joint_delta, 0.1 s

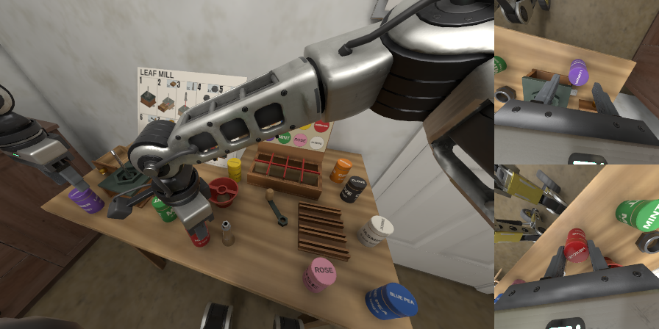R joints 111 -17 -107 92 -69 68 -39, 276 148 73, 0 0 -100, 63 77 0, 40. L joints -21 77 36 110 83 -107 3, 319 476 109, 0 0 -100, 15 99 0, 62. Torso joints 336. Base. Head 9 43. Camera 122 12 415, 72 11 -68, 15 -99 0

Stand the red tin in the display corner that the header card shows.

R520515528494521531483490 L500500500500500500500499 B500500500 E501500
